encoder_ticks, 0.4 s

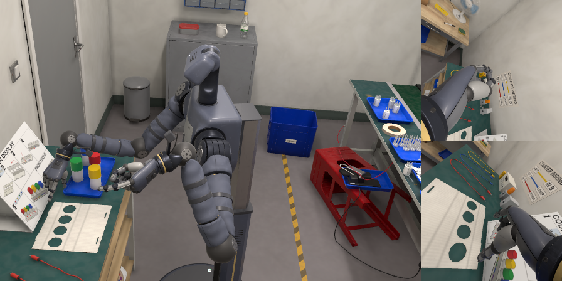R joints 37 2 -10 76 39 -80 -51, 635 -72 126, 14 7 -99, 45 88 13, 71, tips 15 -12 123, 15 105 124, 6 43 74, -10 40 66, -21 39 60. L joints 9 63 46 142 55 -92 138, 426 407 554, 92 -38 -6, -34 -88 33, 0, tips 32 -78 94, 29 -110 121, 5 -40 64, -10 -38 59, -22 -37 54. Torso joints 824. Base. Camera 428 1483 1342, -22 -82 -53, -97 22 7
2465,2067,1939,2910,2494,1140,1464,71,15,-12,123,15,105,124,6,43,74,-10,40,66,-21,39,60,2150,2759,2576,3669,2670,1002,3613,0,32,-78,94,29,-110,121,5,-40,64,-10,-38,59,-22,-37,54,824,0,0,2048

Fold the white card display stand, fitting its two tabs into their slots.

2516,2057,1934,2841,2513,1027,1388,72,15,-12,123,16,106,124,6,44,75,-10,40,67,-21,39,60,2149,2759,2576,3669,2669,1002,3612,0,32,-78,94,29,-110,121,5,-40,65,-10,-38,59,-22,-37,55,824,0,0,2048
